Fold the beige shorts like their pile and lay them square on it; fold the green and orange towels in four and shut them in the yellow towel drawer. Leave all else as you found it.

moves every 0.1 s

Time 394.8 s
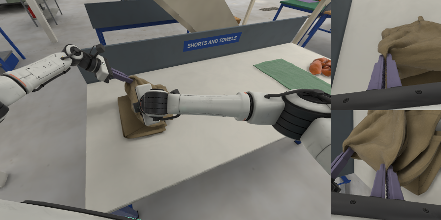C548 R475606354467570563525571434004e571550296 L458606398561570537543511410005e400552299 E509549

R487513490498498500500 L485511498500498502500
R485515489498498500500 L482513497499498503500
R484516488 L480514497499499503500
R482516488498499500500 L479515497499499503500
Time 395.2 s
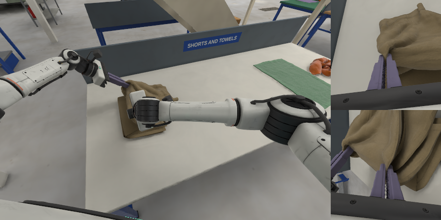C548 R469612351466571562526570434004e565554296 L452611395559572536542510410005e399553298 E509549

R481518488497498501500 L478516497499498504500
R481518488e484506498 L478516497499498504500
R482517488e484507497 L479515497500498504500
R483515489498498500500e485507497 L480513498500499503500
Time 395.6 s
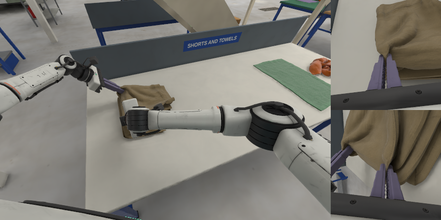C548 R461619348464571560526570433004e558557294 L444618392555576534542509410005e397554296 E509549

R485514489 L482512498500499503500
R488513490 L485510499500498503500
R490511491498499501500 L487508500
R493506493 L490505502
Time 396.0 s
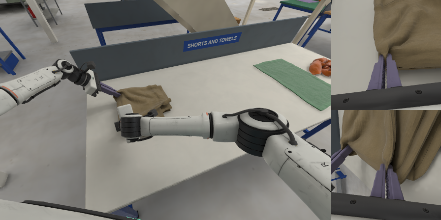C548 R456624346463572559526569433004e554560293 L439623390553578533542509410005e396555295 E509549

L494502504501499501500
hold
hold
hold
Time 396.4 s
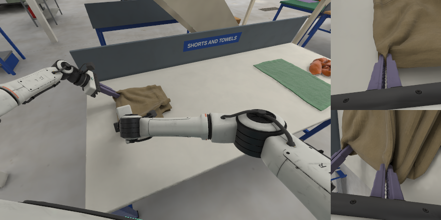C548 R456624346463572559526569433004e553561293 L438624390553578532542509410005e396555295 E509549

L497499503501498501521
hold
L497499502
hold
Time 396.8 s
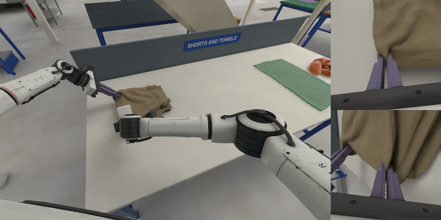C548 R455624345463572559526569432004e553561293 L438624390553579533542509410018e396555295 E509549

L496500507
L497500509
L496500511
R500500500500500500516 L496501512
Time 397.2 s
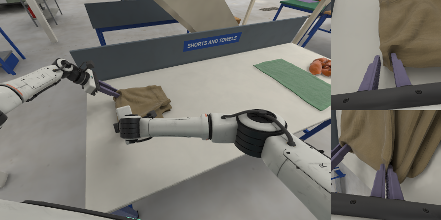C548 R456624344463572558527568432004e553561293 L436624394552579533543509410026e399555297 E509549

L496501513
R499499501 L495501513
R499498502 L495502513
R500497503 L495500511500500500503
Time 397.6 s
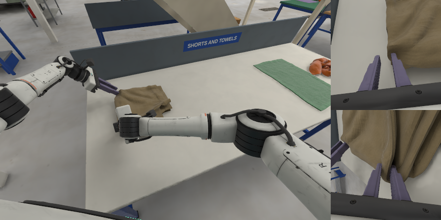C548 R455624345463572558527568432020e553560293 L434624399553578533543509410026e408555303 E509549

R500498503 L495495506
R500498501500499500500 L492490502500500501504
R502497494500496500500 L490488500
R505497487500493500500 L490487498500500500503
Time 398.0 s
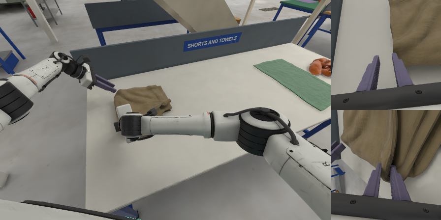C548 R456623344461572557529568433020e555560293 L431620400552579533543510410033e411553305 E509549

R507497485500491500500 L491484494
R507497484500490500500 L491482489500500500504
R506497484500490500500 L490481486
R506497484500491499500e517493502 L491481485500500500503
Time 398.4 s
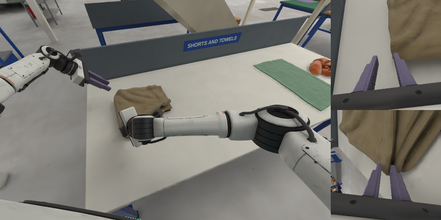C548 R459621337453572551539568438020e563559294 L427612395552579533543510410040e400550299 E509549

R507497484500491499500e516492502 L491481486
R508496485500491500503e517491502 L492482487
R511492491500491499500 L495484486
R515487496500491498507 L498487485500500499505
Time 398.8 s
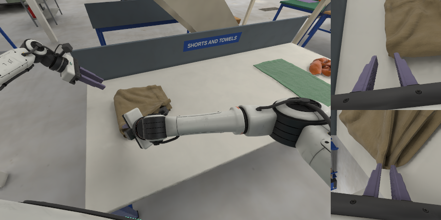C548 R463618332448573544548568444020e571554295 L424604389552579534543510410045e390547292 E509549

R517484499500492497500 L499489484
R518484500501492497509 L500489484
R517484499501492497500 L500488485
R518485501500492497503e517474500 L500488485500501500505
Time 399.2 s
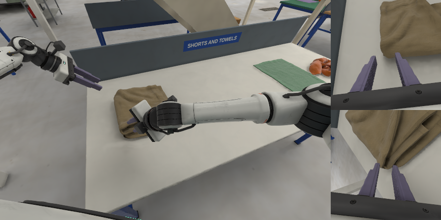C548 R471611331446575539557567452033e579546296 L424600382552578534543510410050e384545285 E509549

R521488506500491497500e519475498 L500489485
R526491511500490497504e520478496 L500490486
R528491513500490497500e520478495 L500494491
R528491514501491497503 L500498496
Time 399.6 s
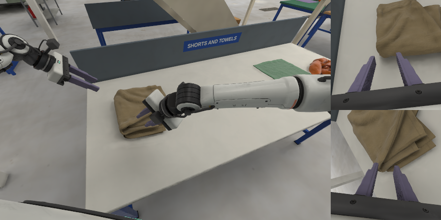C548 R482607336444577531566564461040e588535294 L424596377552578534543510410050e380543280 E509549

R527491514501491496500
R527492513501490496504
R527492513501490497500
R527492513500490497503
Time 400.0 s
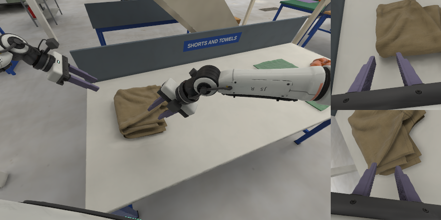C548 R494603342444579525574561472047e595532291 L424596377552578534543510410050e380543280 E509549

R527492513500490496500
R527492513501491496503
R527492513501491497500
R526492513501491497500
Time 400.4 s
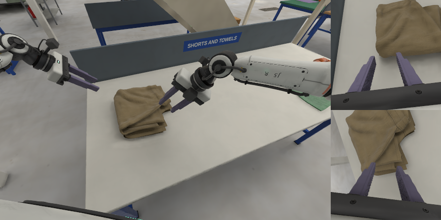C548 R506599348445582518580557483050e600533289 L424596377552578533543510410050e380543280 E509549

R516495508501494498500
hold
hold
R500500500
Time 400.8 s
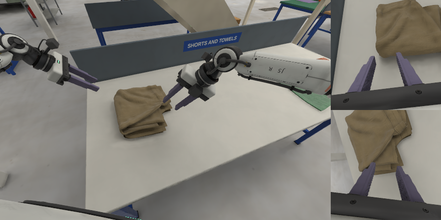C548 R508599349445582516581557486050e601534289 L424596377552578533543510410050e380543280 E509549

R500500502500500499503 L501500500500500500505
R496501507502498498500 L505500497499500501500
R491501513504495496507 L510501493498500502510
R488502516506493495500 L512502491497500503500
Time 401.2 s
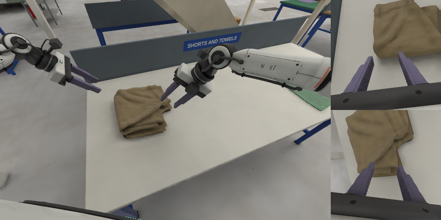C548 R506599353448584517584554492057e597534291 L427596375551580532542509410060e379543280 E509549

R488502517507493495506 L513502491497501504507
R488503517507493495500 L514502490497501504500
R488503517507493495505 L515503490497501504508
R487505518508492494500 L515505489497501504500
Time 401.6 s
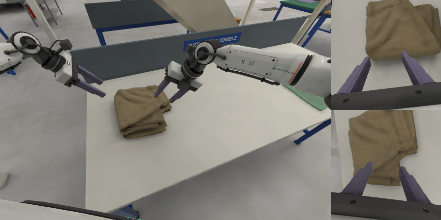C548 R500600361453586520588547507066e587534295 L433598371546584528541508409075e380542280 E509549

R487506519509491493506 L515506489497501504509
R487508518510490493500 L515507489496501505500e503495505
R487509518511489493506 L516508488496501506509e504496506
R488511517511489492500 L516509489496501506500
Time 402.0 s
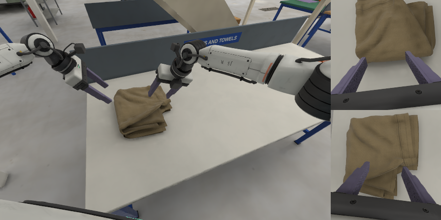C548 R495604369458587526590535528078e576535297 L440601366539589523539506408093e381541282 E509549

R490511516511489491506 L514511490495501506510
R491513514512489492500 L512512491495501506500
R493514512512488492506 L511512492496501505509
R495514509511489492500 L509513492496501505500
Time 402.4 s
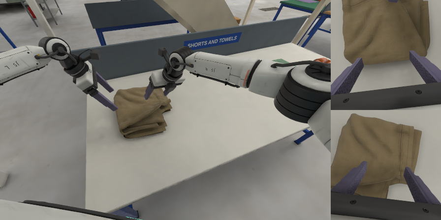C548 R491610374464587534586517548090e567537298 L445606362532593516537503407112e384541287 E509549

R496514507510489492505 L507514494496501506508
R497514505510490493500 L506514496496501506500
R499514503509491494500 L504514496496501505500
R500515501506494496500 L503515497
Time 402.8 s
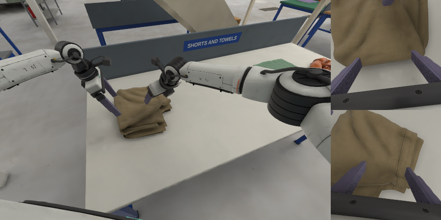C548 R490616376467585541579501561095e565540298 L447612360524596510536500407120e388543291 E509549

R500516499 L503517498
R501518497 L502520499
R501519497 L502522500
R502519496 L502523500
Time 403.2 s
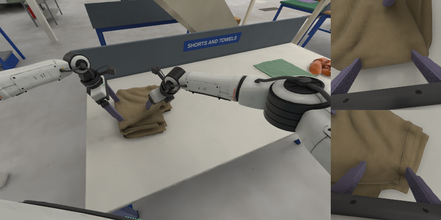C548 R490624375468585541578500562095e564543298 L448621360524596510536500407120e390546292 E509549

R501517496 L501520500
R502510498 L500512500
R501504499 L500504500
hold
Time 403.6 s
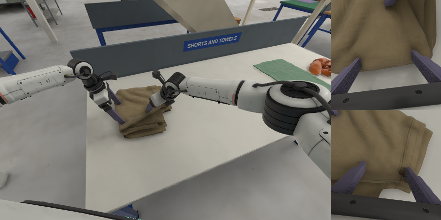C548 R491627374467585541579500562095e564546297 L449626360525596510536500407120e391548292 E509549

hold
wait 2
R500502500 L501502501
L501503501
L501503500
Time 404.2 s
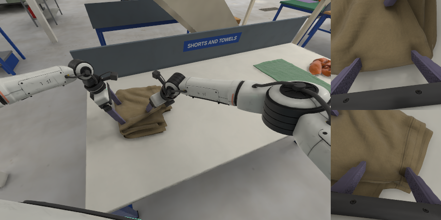C548 R491628374467585541579500562095e564546297 L449626360525596510536500407120e391548292 E509549

L500502500
R500502500 L501503500
L501503501
L501503501
